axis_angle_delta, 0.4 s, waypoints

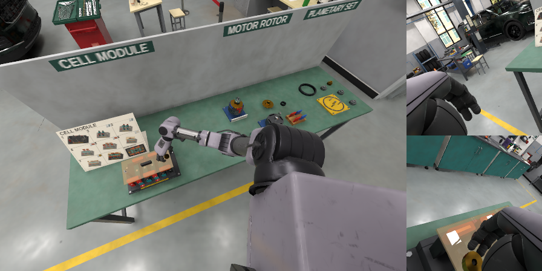R 452 -382 950, 0 -1 -100, 47 88 -1, 40, tips 15 19 124, 23 74 125, 5 74 125, -11 40 66, -27 38 59. L 229 275 1057, 30 -14 -94, -95 -10 -29, 42, tips 15 -18 124, 23 -75 125, 5 -75 125, -13 -76 122, -34 -76 109. Base. Camera 173 -67 1787, 10 -51 -86, -98 -19 0

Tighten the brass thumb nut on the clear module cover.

right position: 0.2 0.0 0.2; rotation: 0.02 0.00 1.00 41.3; gripper: 2.2; thumb: 0.0 1.1 0.0; index: 0.0 -0.7 0.0; middle: 0.0 -0.7 0.0; ring: 0.0 0.0 -0.1; little: 0.0 0.0 0.0
left position: 0.0 0.1 0.0; rotation: 0.64 0.26 0.72 0.7; gripper: 4.2; thumb: 0.0 0.0 0.0; index: 0.0 0.0 0.0; middle: 0.0 0.1 0.0; ring: 0.0 0.0 0.0; little: 0.0 0.0 0.0
base: 0.0 0.0 0.0
